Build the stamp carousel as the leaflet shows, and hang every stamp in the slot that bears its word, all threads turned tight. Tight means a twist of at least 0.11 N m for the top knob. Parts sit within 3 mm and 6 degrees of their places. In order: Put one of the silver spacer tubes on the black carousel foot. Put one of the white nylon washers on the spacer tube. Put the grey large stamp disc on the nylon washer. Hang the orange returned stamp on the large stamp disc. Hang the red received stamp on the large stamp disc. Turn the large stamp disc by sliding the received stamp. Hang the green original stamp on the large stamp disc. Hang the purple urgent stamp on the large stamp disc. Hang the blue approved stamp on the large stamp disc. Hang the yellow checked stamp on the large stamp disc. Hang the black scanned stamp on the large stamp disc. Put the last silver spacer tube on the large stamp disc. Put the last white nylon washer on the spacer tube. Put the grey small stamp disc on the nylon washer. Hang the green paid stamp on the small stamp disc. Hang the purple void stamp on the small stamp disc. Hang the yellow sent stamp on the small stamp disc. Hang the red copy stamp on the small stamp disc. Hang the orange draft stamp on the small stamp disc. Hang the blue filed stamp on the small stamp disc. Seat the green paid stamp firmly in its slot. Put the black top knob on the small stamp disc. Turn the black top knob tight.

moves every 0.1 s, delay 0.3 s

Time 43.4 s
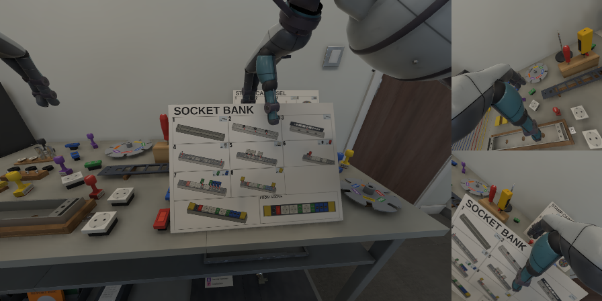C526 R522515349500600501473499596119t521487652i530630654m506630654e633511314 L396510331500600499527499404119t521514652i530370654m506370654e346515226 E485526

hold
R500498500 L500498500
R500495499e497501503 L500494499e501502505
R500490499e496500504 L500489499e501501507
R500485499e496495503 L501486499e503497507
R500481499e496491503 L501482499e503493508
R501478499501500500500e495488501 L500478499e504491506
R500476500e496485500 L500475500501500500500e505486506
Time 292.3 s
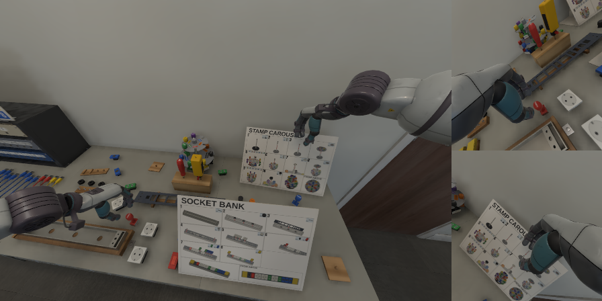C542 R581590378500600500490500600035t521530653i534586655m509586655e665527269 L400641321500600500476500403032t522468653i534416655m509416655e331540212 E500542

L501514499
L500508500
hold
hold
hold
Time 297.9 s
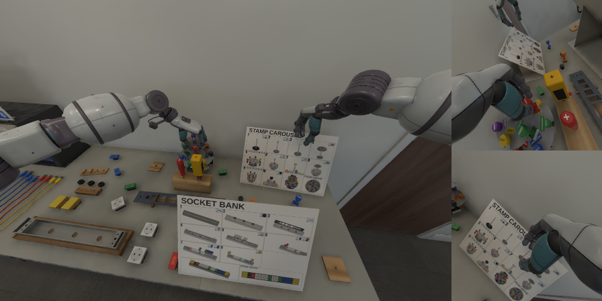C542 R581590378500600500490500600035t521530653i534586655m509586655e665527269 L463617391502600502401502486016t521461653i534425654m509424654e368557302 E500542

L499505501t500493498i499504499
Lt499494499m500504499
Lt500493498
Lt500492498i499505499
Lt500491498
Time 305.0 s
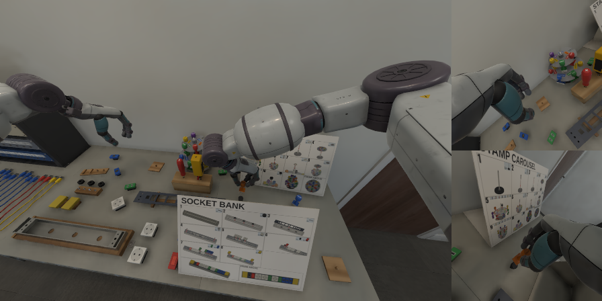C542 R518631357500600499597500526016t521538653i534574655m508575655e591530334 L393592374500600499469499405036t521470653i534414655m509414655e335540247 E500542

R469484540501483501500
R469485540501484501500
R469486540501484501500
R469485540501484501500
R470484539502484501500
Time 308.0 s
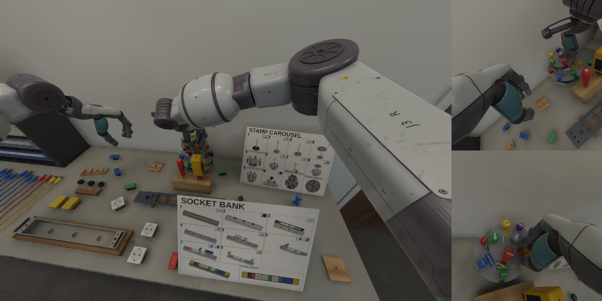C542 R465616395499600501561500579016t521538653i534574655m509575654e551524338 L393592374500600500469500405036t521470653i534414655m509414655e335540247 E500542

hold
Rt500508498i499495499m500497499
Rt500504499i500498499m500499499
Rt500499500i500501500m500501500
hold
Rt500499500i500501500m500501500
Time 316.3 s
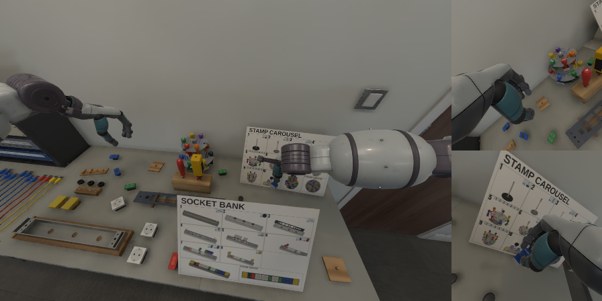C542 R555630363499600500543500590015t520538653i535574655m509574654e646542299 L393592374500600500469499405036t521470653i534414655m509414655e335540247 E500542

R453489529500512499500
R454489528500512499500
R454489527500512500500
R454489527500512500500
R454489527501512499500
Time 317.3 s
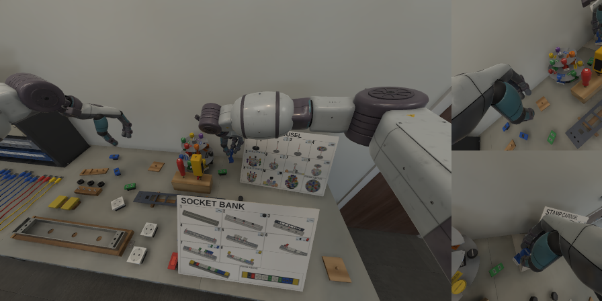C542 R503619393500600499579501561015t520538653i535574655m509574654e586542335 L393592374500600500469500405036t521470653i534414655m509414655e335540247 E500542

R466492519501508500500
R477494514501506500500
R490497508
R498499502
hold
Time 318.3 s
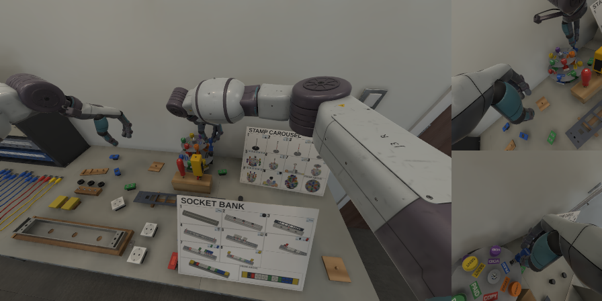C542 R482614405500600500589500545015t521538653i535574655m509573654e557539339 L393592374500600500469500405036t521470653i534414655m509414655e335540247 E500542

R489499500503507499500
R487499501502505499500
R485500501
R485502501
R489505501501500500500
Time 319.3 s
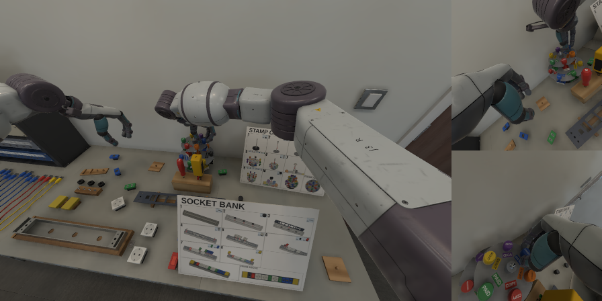C542 R473616406502600505593497536015t521538653i535574655m509573654e544542338 L393592374500600500469500405036t521470653i534414655m509414655e335540247 E500542

Rt502508498i499494498m500498499
Rt501503500i500498500m500499500
Rt500499500i500501500m500501500
hold
Rt500499500i500501500m500501500
Ri500501500m500501500
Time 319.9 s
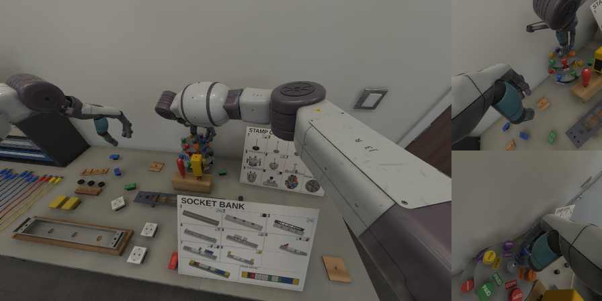C542 R473616406501600505593497536017t521537654i535575656m509574654e544542338 L393592374500600500469500405036t521470653i534414655m509414655e335540247 E500542

Rt500497500i500503500m500504500
Rt500494499i499508499m500508500
Rt501491499i499511499m500511500
Rt501492500i499510500m500510501
Ri500506500
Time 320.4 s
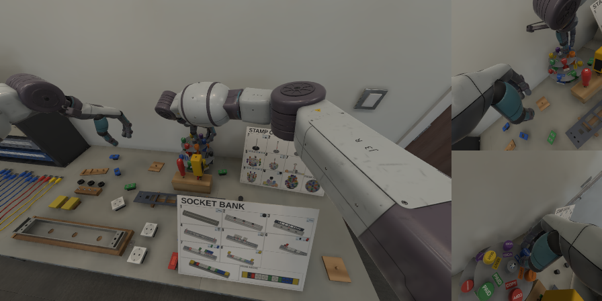C542 R473616406501600505593497536025t521534653i535579655m509578654e544542338 L393592374500600500469500405036t521470653i534414655m509414655e335540247 E500542

Rt500499501i500502500
Rm500501500
Rt500501500
R500499500
R501491500
R503482499e502483501
R508478493500501500500e508474501
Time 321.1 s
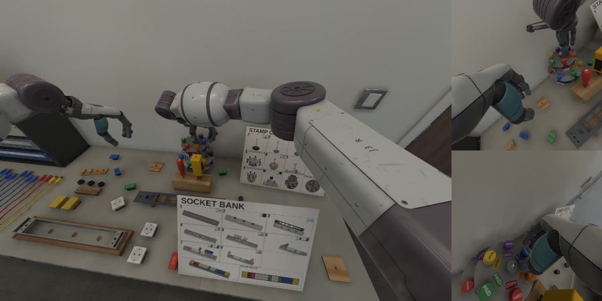C542 R473616406501600505593497536041t521527654i534589655m509588655e544542338 L393592374500600500469500405036t521470653i534414655m509414655e335540247 E500542

R514480485499503500500e517469499
R525488474499505500500e526470499
R533495467499506500500e532469498
R537500463498506500500e538477497
R537500462498507500500e537478495
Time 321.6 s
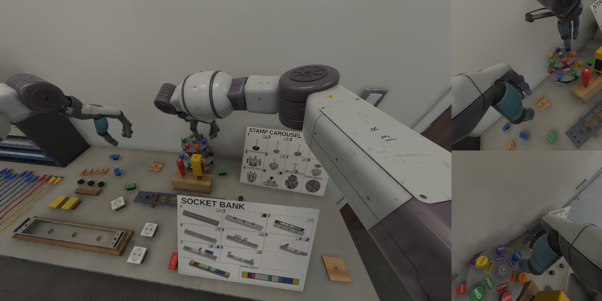C542 R478607401501600505594497533041t521527653i534589655m509588655e552529338 L393592374500600500469500405036t521470653i534414655m509414655e335540247 E500542

R536500462498507500500e534476493
R535499462498507500500e530471491
R536500461498507500500e527471490
R536499462498507500500e524468488
R536499462497507500500e525475488
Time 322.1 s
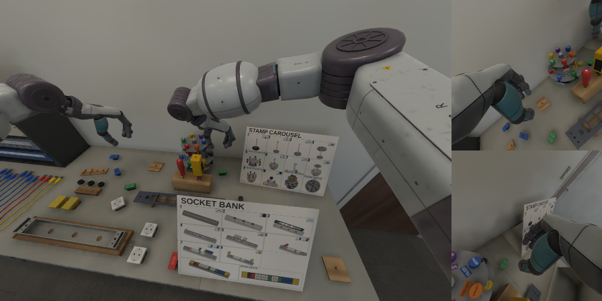C542 R497607381501600505598498522041t521527653i534589655m509588655e571515336 L393592374500600500469500405036t521470653i534414655m509414655e335541247 E500542

R536501462497507500500e529486489
R536507463498507500500
R535513464498507499500
R532520467498507499500
R529529469498508500500
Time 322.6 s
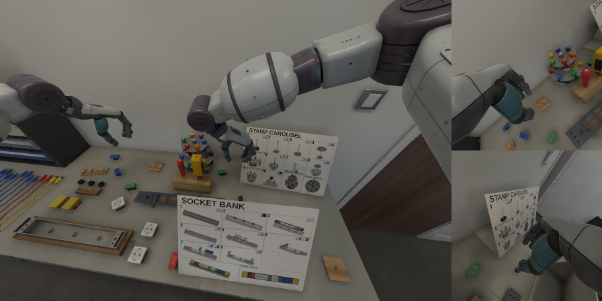C542 R517607361500600503600500509041t521527653i534589655m509588655e588504330 L393592374500600500469500405036t521470653i534414655m509414655e335541247 E500542

R525538473498508500500
R521541478498507500500
R519544480499506500500e513535502
R518543480499506500500
R518542481499506500500
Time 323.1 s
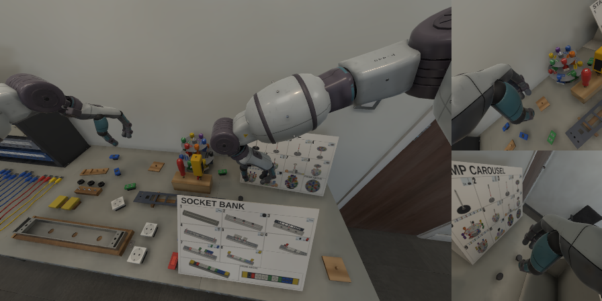C542 R533622344500600501600500495041t521527653i534589655m509588655e600514328 L393592374500600500469500405036t521470653i534414655m509414655e335540247 E500542

R516538483500506500500
R513531485500505500500
R509522490500503500500
R504511495
hold
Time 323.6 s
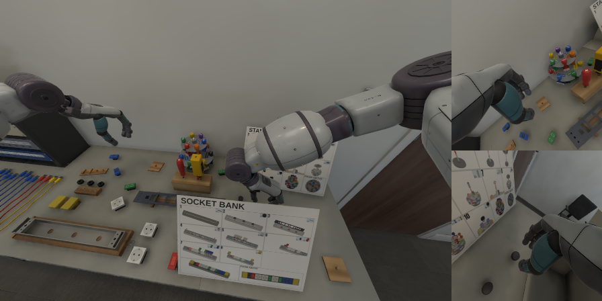C542 R543644334500600500599500484041t521527653i534589655m509588655e606530328 L393592374500600500469500405036t521470653i534414655m509414655e335540247 E500542

hold
R503495504499496500500t500502500i500497500m500498500 L506502503500495500500t500498500i500501500m500501500
R506490508499491500500t500503500i500498500e504486497 L513504507500491500500
R510485511500487501500t500506499i499497499m500497499e507479494 L520505511500487500500t500499500
R512482514500484501500t500501500i500499500m500499500e512478491 L524507513500483500500
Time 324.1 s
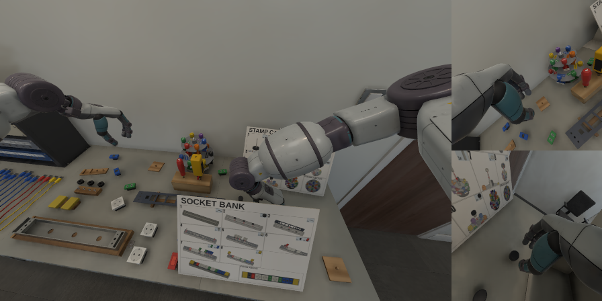C542 R545648333500600500599500483041t521527653i534589655m509588655e607531328 L393592374500600500470500405035t521470653i534414655m509414655e335540248 E500542

R513480515500482500500t500501500 L526508514501481500500
R514479516501481500500t500499500 L527507515501481501500
R513479516501481500500e527491483 L526508515500481501500
R513479516500482500500e530496481 L527508515500481501500
R514480515500482500500 L528508515500481501500
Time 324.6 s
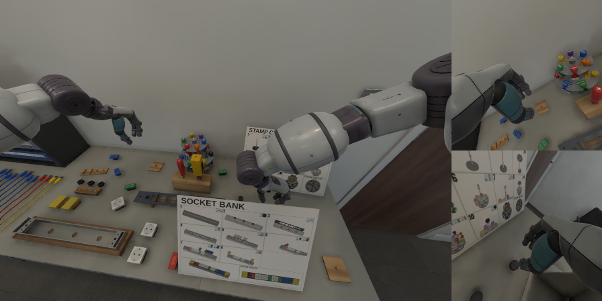C542 R550639340500600499599500512035t521531653i534586655m509586655e614520323 L404596381501600500499500400033t521469653i534415655m509415655e339542261 E500542

R514480516501481500500e528492478 L527507515501481500500e521501538
R513479516501481501500e531499475 L526507514501481500500
R513480515500482501500e534505473 L527507514500481501500
R513479516501482501500e534506471 L527507515500480501500
R514480516501481500500e531503471 L527508515500481501500
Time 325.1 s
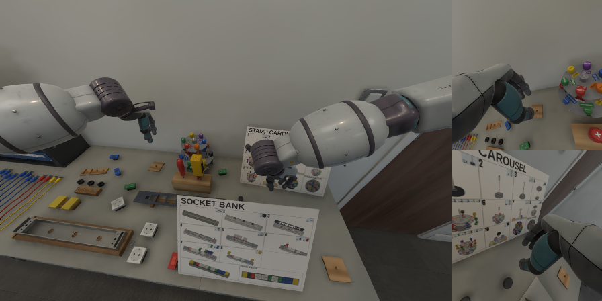C542 R558628349501600499589500546035t521530653i534586655m509586655e630517312 L419600389501600500534500406033t521469653i534415655m509415655e349544281 E500542

R513479516501481500500e532505469 L527507515500481501500
R513480515500481501500e530506468 L526509514500481501500
R514480515500482501500e526500469 L526508514500481501500
R514479516501482501500 L525507514500483501500
R513479516501481501500 L520506511499486500500
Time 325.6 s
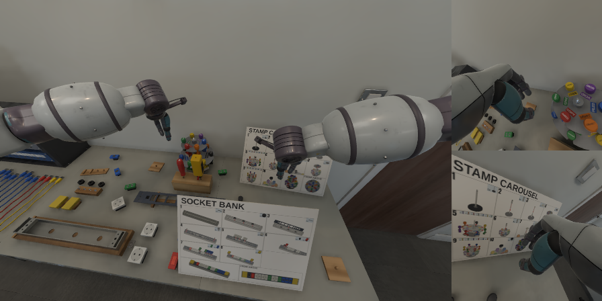C542 R564617358501600499567500574035t521530653i534586655m509586655e646519296 L433604398501600500566500425033t521469653i534415655m509415655e366547301 E500542

R513479516501481501500 L514504507499490500500
R512479516500481501500 L506502504500495501500
R512478516500482501500 L502501501
R513478516500482502500
R513479516501481502500e512498476
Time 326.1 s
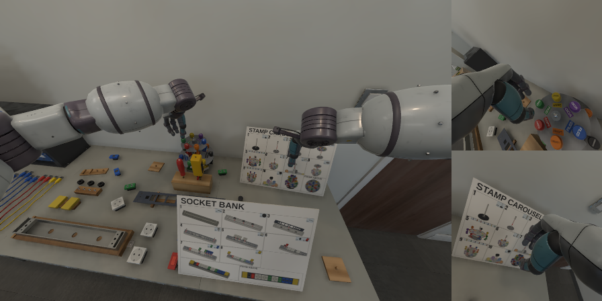C542 R572605366502600499536500593035t521530653i534586655m509586655e657518281 L443607403501600500583499444033t521469653i534415655m509415655e379549313 E500542

R513480515501482501500e509497481
R512481514500483501500
R510485512500487501500
R507491508500491501500
R503494505500495501500
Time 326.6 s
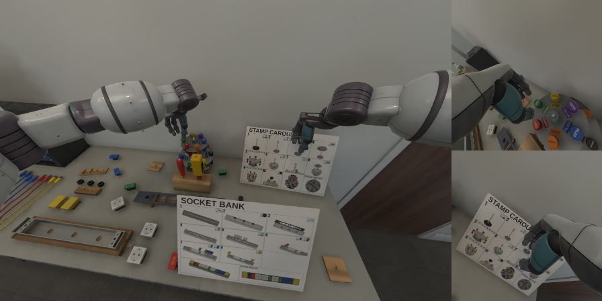C542 R579593374501600500502500600035t521530653i534586655m509586655e663517271 L443607403500600500583500444033t521469653i534415655m509415655e379549313 E500542

hold
hold
hold
L503505504
L505511508
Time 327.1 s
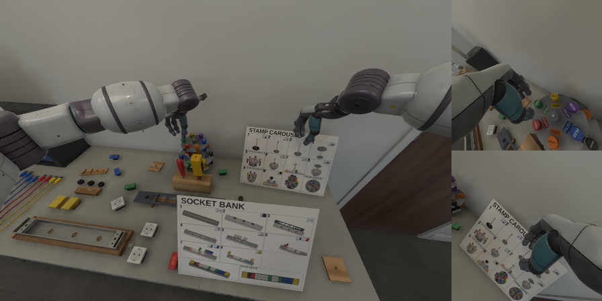C542 R581589378500600499490501600035t521530653i534586655m509586655e663517269 L443607403500600500583500444033t521469653i534415655m509415655e379549313 E500542

L505517508
L504519506e505506503
L502518503e503505501
L500514500
L500508499
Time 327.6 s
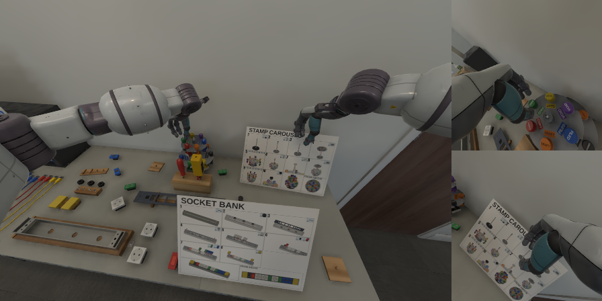C542 R581589378500600499490501600035t521530653i534586655m509586655e663517269 L445614406500600500583500444033t521469653i534415655m509415655e382552315 E500542

hold
hold
hold
Lt500499500i500503500m500502500
Lt500495500i500506500m500506500
Li500506500
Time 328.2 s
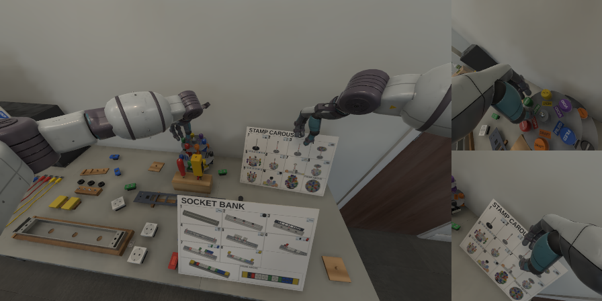C542 R581590378500600500490501600035t521530653i534586655m509586655e663517269 L445618407500600500583500444033t521469653i534415655m509415655e383554315 E500542

Lt500495500i500506500m500506500
Lt500496500i500506500m500506500
Lt500496500i500506500m500506500
Lt500499500i500507500m500506500
Lt500497499i500502499m500501499
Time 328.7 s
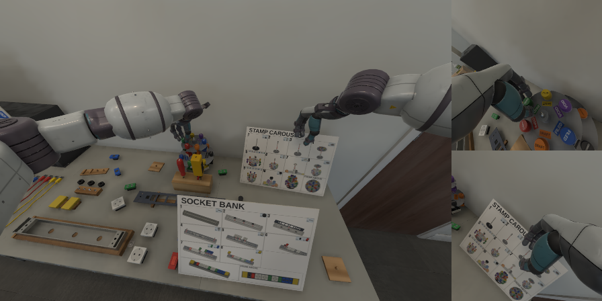C542 R581590378500600500490501600035t521530653i534586655m509586655e663517269 L445618407500600500583500444020t522463653i534423655m509423655e383554315 E500542

Lt500493498i499502498m500502498
Lt501489497i499502498m500502498
Lm500504498
Li499505499
Lm500505498
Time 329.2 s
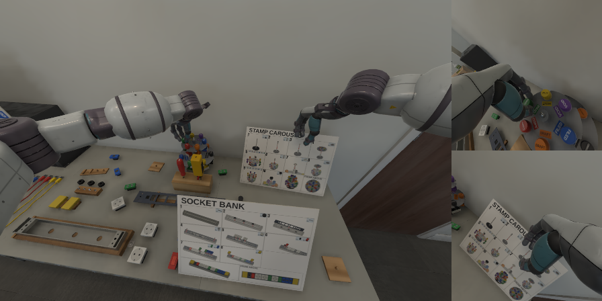C542 R581590378500600500490501600035t521530653i534586655m509586655e663517269 L445618407500600500583500444017t522462653i534426654m509425655e383554315 E500542

L500497500
L500495500
hold
L500499500
hold
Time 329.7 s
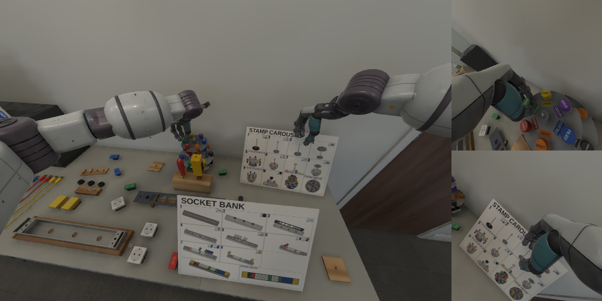C542 R581590378500600500490501600035t521530653i534586655m509586655e663517269 L445617407500600500583500444016t522462653i534426655m509425654e382553315 E500542

hold
L501500500500501500500
L503501500501503500500
L502503500
L501505500
L500504500
hold
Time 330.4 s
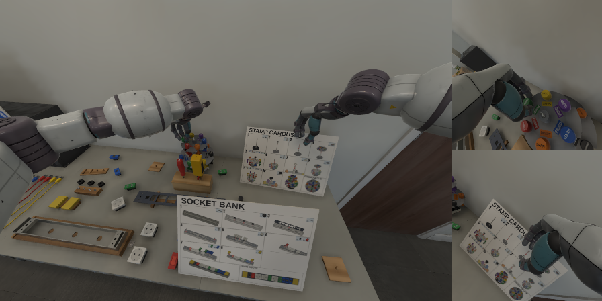C542 R581590378500600500490501600035t521530653i534586655m509586655e663517269 L446617407500600501582501442016t522462653i534426655m509425654e382554315 E500542

hold
hold
Lt500496499i500502499m500502499
Lt499500500i500501500m500501500
Lt500501500i500499500m500499500
hold
